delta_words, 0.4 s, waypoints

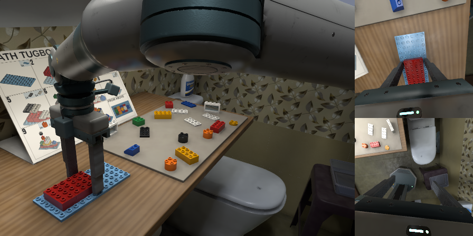R 470 63 955, 0 100 0, 73 0 68, 128. L -189 360 494, 0 100 0, 84 0 -55, 74. Camera 385, 2 38 93, 100 -5 0

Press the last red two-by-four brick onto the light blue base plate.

R right 1 down 1 tipaway 0 L up 15 tipaway 0
